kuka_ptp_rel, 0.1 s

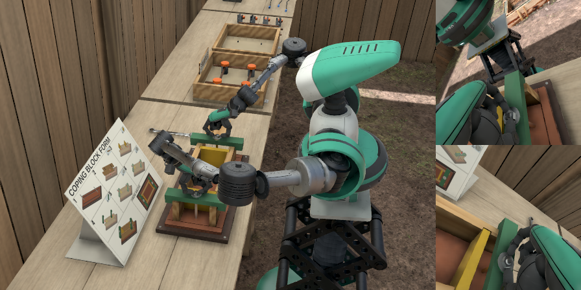R joints 118 62 -112 135 57 -76 87, 440 -171 129, 0 -1 -100, 99 -14 0, 13, tips 12 27 108, 19 64 109, 7 45 63, -10 43 56, -22 42 51. L joints 110 40 -109 85 133 -99 -118, 439 172 130, 0 0 -100, 94 34 0, 5, tips 18 -32 107, 18 -59 109, 6 -45 62, -10 -43 56, -22 -42 51. Torso joints 248. Base. Camera 155 1352 1148, 15 -81 -56, -98 -20 3

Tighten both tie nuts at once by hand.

R: GRIP(15.4)
R: SET_thumb({thumb_x 1.5, thumb_y 0.1, thumb_z -2.0})
R: SET_index({index_x -0.1, index_y 0.5, index_z -1.2})
R: SET_middle({middle_x 0.0, middle_y 0.7, middle_z 1.8})
R: SET_ring({ring_x 0.0, ring_y -0.5, ring_z 3.6})
R: SET_little({little_x 1.0, little_y -1.4, little_z 3.6})
L: GRIP(0.0)
